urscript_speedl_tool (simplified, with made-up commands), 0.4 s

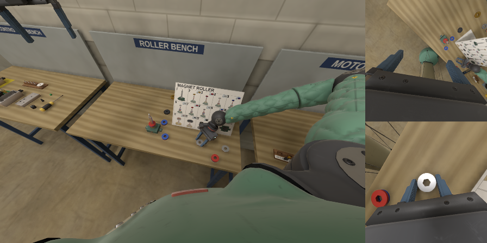R 114 718 373, -45 85 -27, -51 0 86, 47. L -415 145 447, 0 100 0, 95 0 31, 110. Base. Head -18 53. Camera 735, 0 80 60, 100 0 0

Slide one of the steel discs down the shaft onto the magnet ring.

right: speedl(in_tool([0.035, 0.016, -0.031, 0.01, 0.00, -0.04]), a=5)
right: rq_move(169)
left: speedl(in_tool([0.000, 0.000, 0.000, 0.00, 0.00, 0.00]), a=5)
left: rq_move(0)
set_base([0.000, 0.000, 0.000])
set_head([0.00, 0.00])
